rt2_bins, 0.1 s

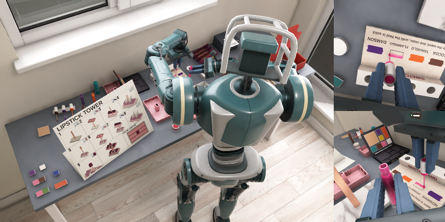R 516 106 138, 9 95 -29, 100 -9 0, 16. L 597 176 97, -1 2 -100, -51 86 3, 16. Base. Camera -686 321 1366, 60 -5 -80, -4 -100 2

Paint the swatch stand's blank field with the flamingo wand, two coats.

0 128 128 128 128 128 128 254 129 128 128 128 128 128 255 128 128 128
